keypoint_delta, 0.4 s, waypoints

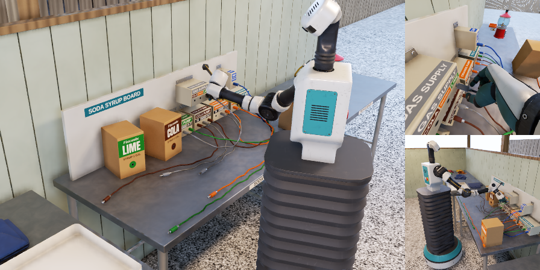R 61 851 2164, -42 84 36, 65 0 76, 9, tips 15 30 124, 15 64 125, 6 44 68, -10 40 62, -21 39 56. Base. Camera 1053, 0 44 90, 100 -1 0

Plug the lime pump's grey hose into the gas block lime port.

R505503497496495505489495499t500500500i500499500m500498505r500501504l500500502 B500500500
